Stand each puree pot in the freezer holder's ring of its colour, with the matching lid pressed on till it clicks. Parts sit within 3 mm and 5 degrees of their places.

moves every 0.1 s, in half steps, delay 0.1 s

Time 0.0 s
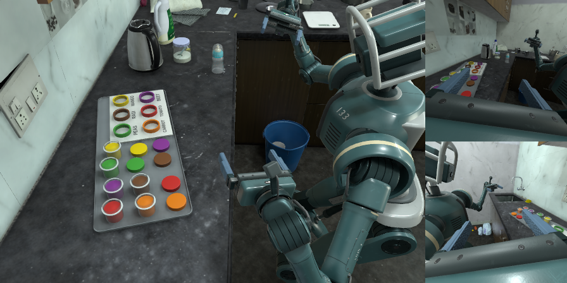C542 R556626520474507404406475523110e605689569 L519633389474507596596517524110e564699336

hold
R500496500 L500496500
R500484500e500486500 L500484500e500486500
R500470500e502470499 L500470500e501470502
R500458500e500458500 L500458500e500458500
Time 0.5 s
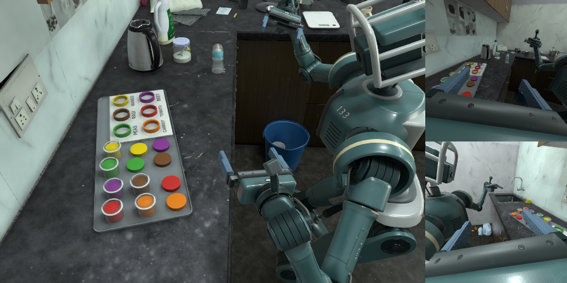C542 R556623520474507404406475524110e605687569 L519631389474507596596517524110e564697336

R500450500e497452503 L500450500e499450496
R500450500e497450503 L500450500e497450497
R500452500e499454503 L500452500e497454499
R500458500e500458500 L500458500e500458500
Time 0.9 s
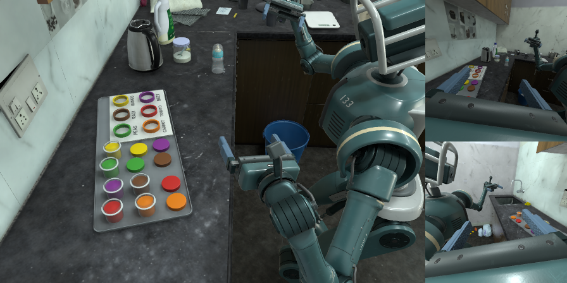C542 R556613520474507404406475523110e605677570 L519620389474507596596517524110e563687335

R500460500e502460499 L500460500e502460499
R500460500e500460500 L500460500e500460500
R500462500e500462500 L500462500e501462502
R500462500e500462500 L500462500e501462502
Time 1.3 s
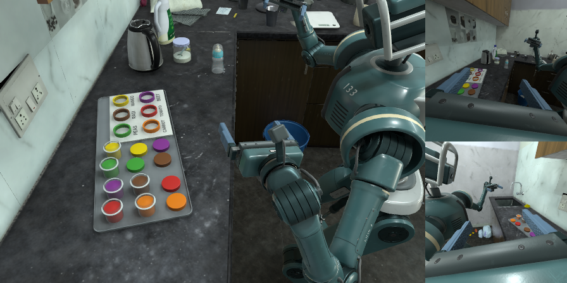C542 R556604520474507404406475523110e605668570 L519611389474507596596517524110e563678335

R500460500e500462500 L500462500e500460500
R500464500e501464497 L500464500e503464501
R500476500e504474494 L500474500e505472507
R500490500
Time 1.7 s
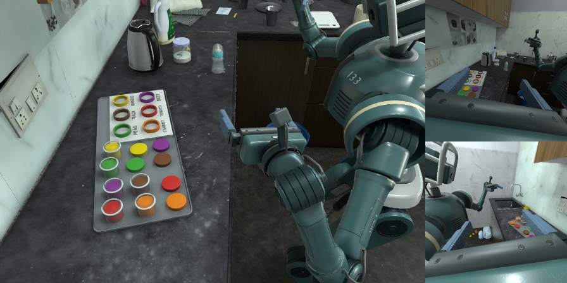C542 R556596520474507404406475524110e605660570 L519603389474507596596517524110e564670335

hold
hold
hold
hold
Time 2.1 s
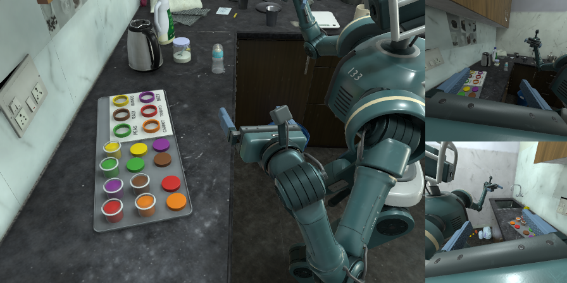C542 R556595520474507404406475523110e605658569 L519603389474507596596517524110e564668336

hold
B501500507
B504501518
B507502532
B509502544
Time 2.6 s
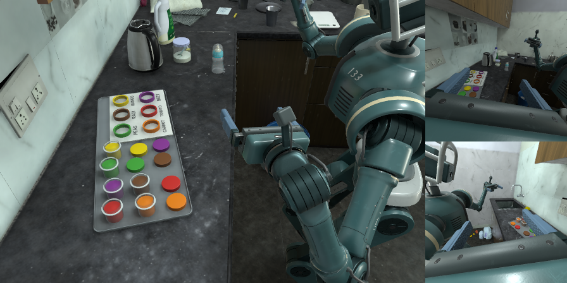C542 R554595518476507403406474521110e601658569 L520603387472507596595517527110e566668335

B511502554
B513503562
B515504569
B516504574
